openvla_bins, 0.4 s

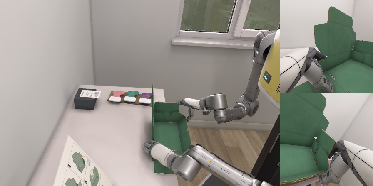R 219 127 1230, -39 73 57, -69 -63 34, 66, tips 12 10 134, 25 91 135, 7 92 136, -11 92 132. L 85 261 1047, -3 20 98, 87 48 -7, 62, tips 13 -14 129, 25 -92 136, 6 -92 135, -11 -92 131. Base. Camera 1598, 6 -85 -53

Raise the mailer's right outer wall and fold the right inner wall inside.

101 123 125 111 120 90 163 128 128 128 127 128 129 128 128 128 128 128 128 128 128 128 128 128 128 184 128 128 128 128 128 127 128 128 128 128 128 128 128 128 128
